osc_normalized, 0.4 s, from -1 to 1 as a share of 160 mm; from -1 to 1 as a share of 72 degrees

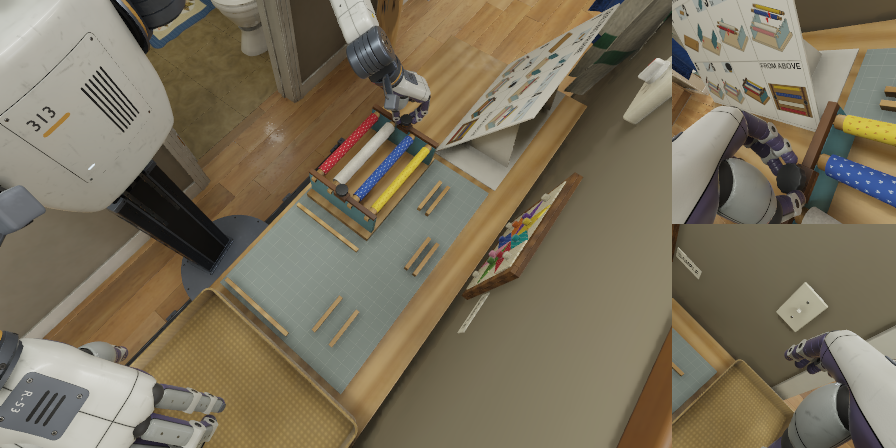R 443 -230 437, 0 0 -100, 100 0 0, 96, tips 15 -12 123, 21 106 124, 4 106 125, -13 107 122, -28 104 102. L 499 426 141, -1 0 -100, -79 -62 0, 22, tips 15 -27 124, 23 -65 125, 5 -63 125, -10 -41 57, -21 -41 52. Base. Camera 593 -128 802, -18 32 -93, 90 44 -2

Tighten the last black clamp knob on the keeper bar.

[0.000, 0.000, 0.000, 0.000, 0.000, 0.000, -1.00, 0.000, 0.000, 0.000, 0.000, 0.000, 0.000, 0.000, 0.000, 0.000, 0.000, 0.000, 0.000, 0.000, 0.000, 0.000, 0.002, 0.000, -0.002, -0.002, 0.000, -0.474, 0.86, 0.003, -0.006, -0.004, 0.000, 0.000, 0.000, 0.005, -0.007, 0.000, -0.004, -0.015, -0.007, -0.004, -0.010, -0.010, 0.000, 0.000, 0.000]
